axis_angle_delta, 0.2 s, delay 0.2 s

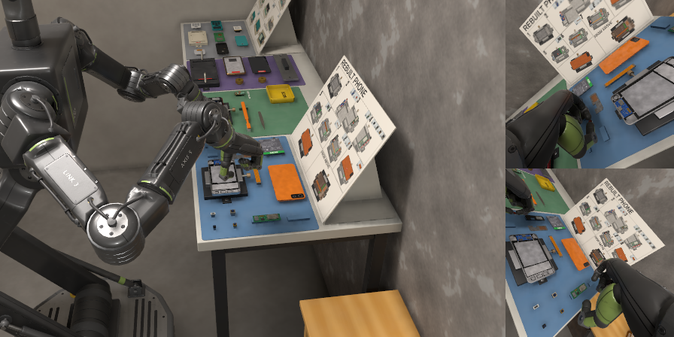R 475 -171 143, 0 0 -100, 87 50 0, 25, tips 16 19 107, 17 74 107, 6 44 74, -10 40 66, -21 39 59. L 437 139 55, 1 -1 -100, -100 -1 -1, 0, tips 17 -36 106, 19 -56 108, 6 -44 68, -9 -41 60, -21 -40 55. Base. Camera 372 -1207 868, 10 82 -56, 99 -13 -1

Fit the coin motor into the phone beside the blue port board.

right position: 0.0 -0.1 0.0; rotation: 0.91 -0.35 0.20 0.1; gripper: 2.5; thumb: 0.0 0.0 0.0; index: 0.0 0.0 0.0; middle: 0.0 0.0 0.0; ring: 0.0 0.0 0.0; little: 0.0 0.0 0.0
left position: 3.4 -6.6 -1.4; rotation: 0.60 -0.77 -0.19 0.1; thumb: 0.0 -0.2 -0.1; index: 0.0 0.2 -0.1; ring: 0.0 0.0 0.0; little: 0.0 0.0 0.0
base: 0.0 0.0 0.0
